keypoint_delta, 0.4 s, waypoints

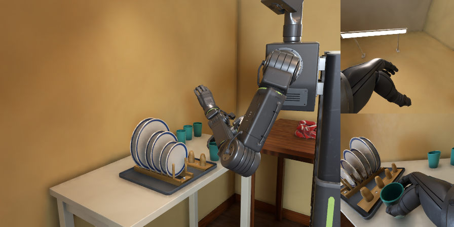R 204 521 1472, -42 58 -70, -85 0 52, 49, tips 13 9 105, 18 70 105, 4 70 105, -11 66 102, -23 67 92. L 140 252 1373, -20 13 97, 19 98 -10, 70, tips 13 2 105, 18 -81 106, 4 -81 105, -11 -81 102, -23 -78 90. Base. Camera 1386, -1 23 97, 100 3 0

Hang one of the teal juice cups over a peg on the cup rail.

R502474499479495508506494494t501513499i500490500m500495499r500499500l500500500 L500500500500495500501504499t500499500i500501500m500501500r500500500l499498499 B500500500
